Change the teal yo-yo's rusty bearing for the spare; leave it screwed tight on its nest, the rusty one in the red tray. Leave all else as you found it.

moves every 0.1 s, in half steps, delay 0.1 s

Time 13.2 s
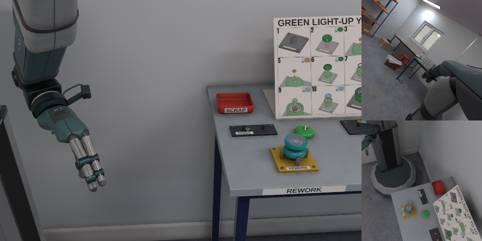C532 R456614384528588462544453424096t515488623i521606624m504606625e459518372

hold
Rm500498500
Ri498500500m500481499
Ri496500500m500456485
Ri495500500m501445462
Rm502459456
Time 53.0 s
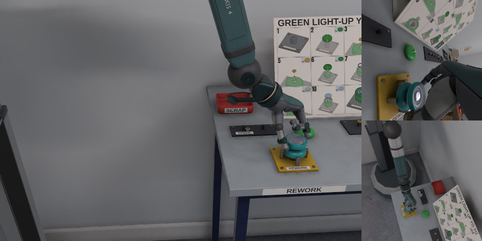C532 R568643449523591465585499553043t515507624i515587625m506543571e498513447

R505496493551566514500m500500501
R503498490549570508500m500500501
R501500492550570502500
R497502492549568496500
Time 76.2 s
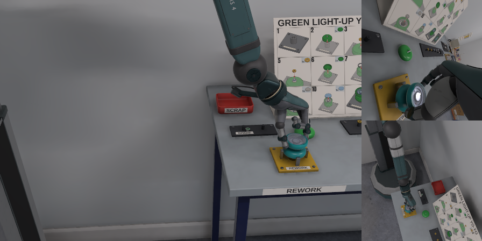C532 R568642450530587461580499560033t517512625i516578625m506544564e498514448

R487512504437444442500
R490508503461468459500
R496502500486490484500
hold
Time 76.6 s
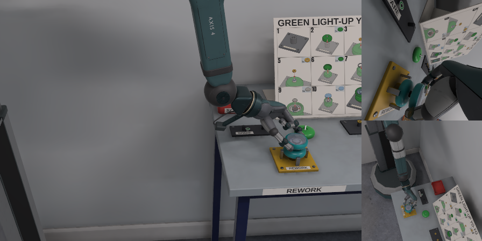C532 R568643450563560451562500579033t516513625i515578625m506544563e495523449

hold
R500500498502502500500t499511499i501489499m500501500
Rt499504500i500496500
R502500500502502502500t500499500i500501500m500499500
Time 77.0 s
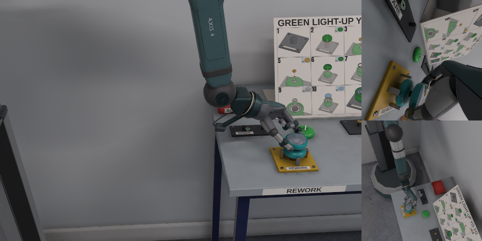C532 R568643450563560451562500579034t516513625i515579626m506545563e495523449

R502498498507504507500t500497500i500503500m500499500
R506496497523518525500t500495500i500505500
R510494497541534543500t499493500i500508500m500500505
R510492497551546545500t499496500m500500506
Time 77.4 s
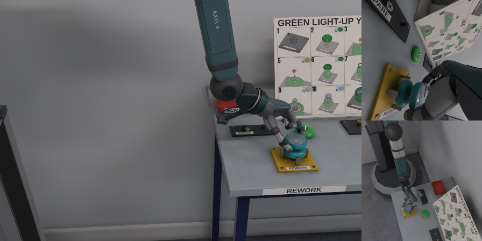C532 R568643450550573454569499573039t516509625i515583626m506544563e496520449

R509492495552554539500t499499500i500503500m500501507
R509492495550560532500m500500506
R507494493551564524500m500500505
R505498493550568516500
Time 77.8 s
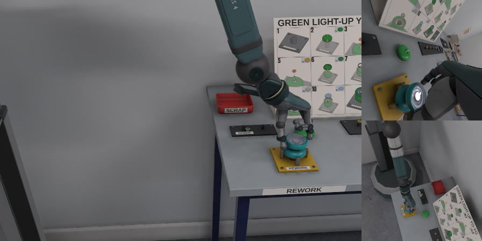C532 R569642449511596476593499537044t515506625i515587626m506544572e498512446

R503500492549568508500
R501500492550568502500
R497502490551568496500
R495502489552566488500
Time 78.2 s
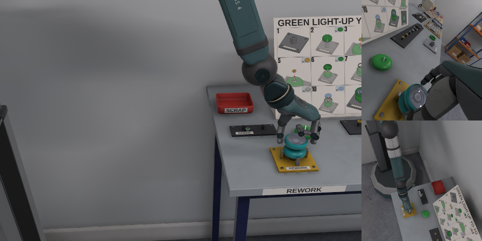C532 R569642449502599511599500486044t515506625i515587626m506544574e498512443

R493502491553564480500
R491504493552558472500
R491506493553552466500
R491510495554546458500
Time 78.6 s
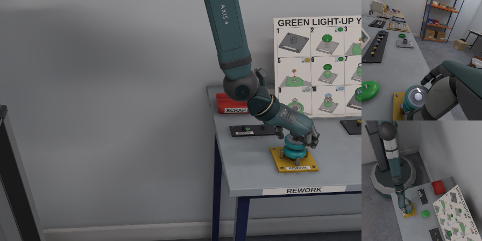C532 R568642449530586542582499443044t515506625i515587626m506544574e497515441

R489510495552538454500
R492506497532522470500
hold
hold
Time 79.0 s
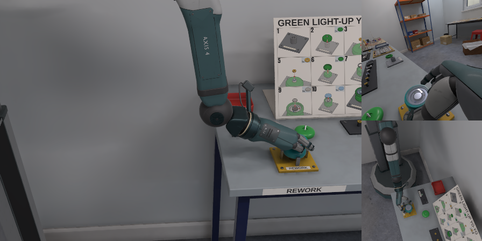C532 R568643448559560554567500426044t515506625i515587626m506544574e494528440

R500500500500500500500
Rt500502500i500497500
R500500500498500502500
R500498498496498501500i500497500
R500498500496498503500t500502500i500497500
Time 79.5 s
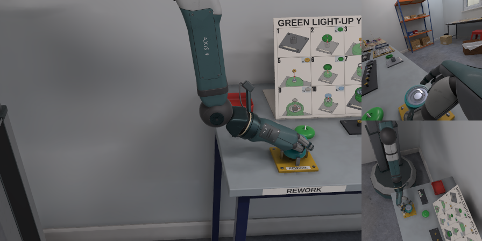C532 R568643448559561554567500426041t515508625i515584626m506544574e494528440

R500500500498498504500i500496500
R502500500498498504500t500502500i500496500
R502498500498498504500t500502500i500496500
R500498500496498503500t500502500i500495500
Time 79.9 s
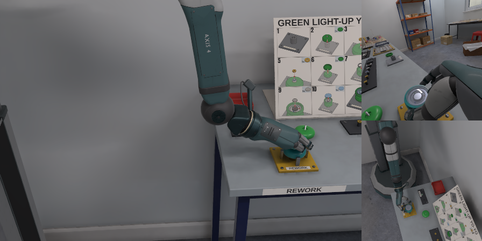C532 R568643448557563553568500427038t515509625i515580626m506544574e494527440

R502498500491494507500t500503500i500495500
R507496505466476528500t500499500i500499500
R511492507442454547500t500504499i500495499
R511490507432438546500t500509499i501490498m500500497
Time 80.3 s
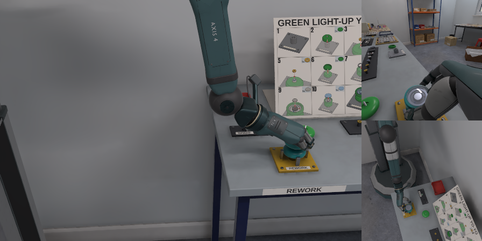C532 R568643448533584543581498441036t515510625i515578626m506544574e497518441

R509492509431426536500t500513499i501487498
R507494511431416524500m500500497
R503496512432412512500t499514499i501486498m500500497
R499498512434410500500m500500497
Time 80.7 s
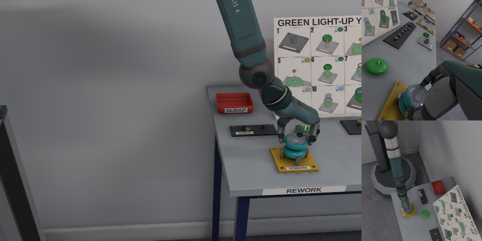C532 R569642449502600508600499490034t516512625i515577625m506544571e498513442

R495500511433410488500m500500497
R491502509433414474500m500500497
R489506509432422461500
R487510506432432447500m500500497
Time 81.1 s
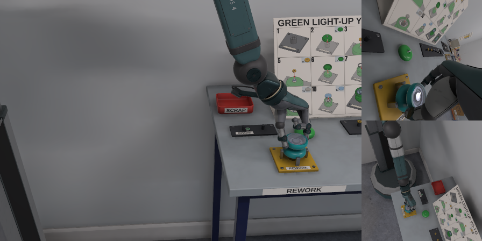C532 R568642450524590465584499554034t517512625i515577625m506544567e498512447

R485510504437446440500
R490506501461470459500
R496502500486490484500t498513498m500501498
hold
